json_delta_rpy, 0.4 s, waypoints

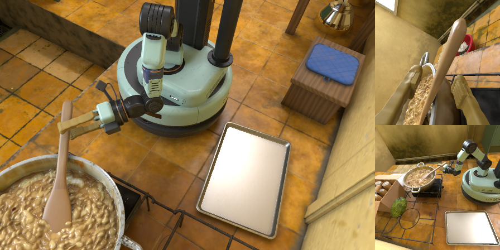R 445 -52 300, 77 -62 -18, -30 -10 -95, 47. Camera 659 366 924, -52 -23 -82, -50 86 8

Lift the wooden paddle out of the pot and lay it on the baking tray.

{"arm": {"position": {"x": 3.6, "y": -3.5, "z": 0.0}, "rotation": {"roll": 0.1, "pitch": 0.0, "yaw": 0.1}, "grip": 0.32}}
